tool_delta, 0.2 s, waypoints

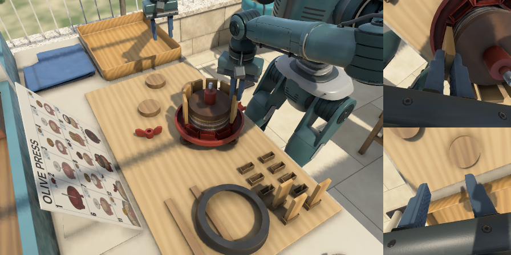R -109 472 929, 0 100 0, -94 0 -35, 47. L 122 502 620, -1 100 0, -91 0 41, 9. Base. Camera 694, -1 71 70, 100 1 0

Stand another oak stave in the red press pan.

R501499500 L502499506500500500491 B499500500
